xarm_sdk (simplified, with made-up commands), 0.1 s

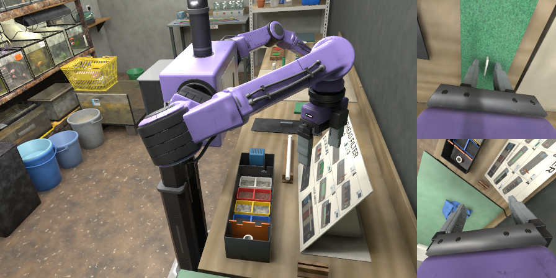R 400 -310 379, 0 0 -100, 64 76 0, 94. L 465 625 39, 0 0 -100, 6 100 0, 34. Base. Camera 338 -915 791, -27 80 -53, 96 25 -10
right.set_servo_cartesian([400.0, -310.4, 379.5, 179.9, 0.1, 139.8])
right.set_gripper_position(850)
left.set_servo_cartesian([464.8, 625.4, 39.2, -179.8, 0.0, 176.7])
left.set_gripper_position(308)
base.move(0.0, 0.0, 0.0)

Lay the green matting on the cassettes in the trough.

right.set_servo_cartesian([400.2, -310.8, 379.2, 179.9, 0.0, 139.8])
left.set_servo_cartesian([464.8, 625.5, 29.5, -180.0, 0.1, 176.7])
